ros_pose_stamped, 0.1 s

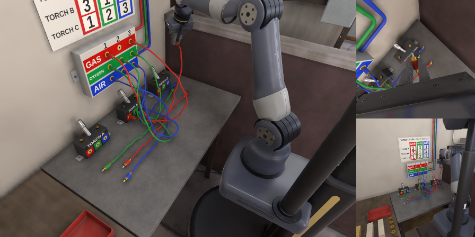R 598 -250 283, 30 -18 -94, -52 -86 0, 15. Base. Camera 88 620 748, 35 -63 -69, -86 -51 3
pose: {position: {x: 0.5984, y: -0.2502, z: 0.2834}, orientation: {x: 0.948, y: -0.265, z: 0.172, w: 0.048}}
gripper: {position: 0.0147}
base: {forward: 0.0000, left: 0.0000, turn_left: 0.000}

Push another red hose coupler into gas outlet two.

pose: {position: {x: 0.6201, y: -0.2033, z: 0.3179}, orientation: {x: 0.968, y: -0.173, z: 0.177, w: 0.032}}
gripper: {position: 0.0000}
base: {forward: 0.0002, left: 0.0000, turn_left: 0.000}
